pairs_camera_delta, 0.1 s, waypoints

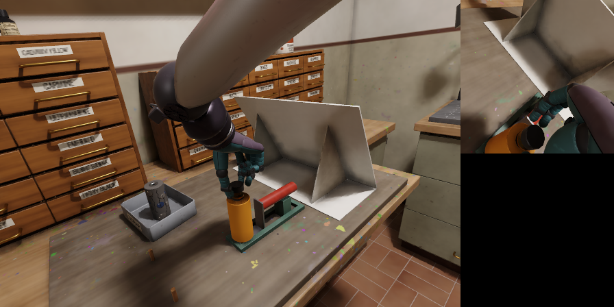R 14 65 469, 11 92 38, 56 -37 74, 39, tips 15 20 124, 23 74 125, 6 74 125, -10 40 66, -21 39 60. Base. Camera 1266, -11 -92 -38

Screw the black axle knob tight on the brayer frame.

position x=-1 y=+1 z=-2 rotation rx=-3.0 ry=-24.9 rz=-10.4 grip=+1 thumb thumb_x=+0 thumb_y=-1 thumb_z=+0 index index_x=+0 index_y=+0 index_z=+0 middle middle_x=+0 middle_y=+1 middle_z=+0 ring ring_x=+0 ring_y=+0 ring_z=-1 little little_x=+0 little_y=+0 little_z=+0 | base forward=+0 left=+0 turn_left=+0.0
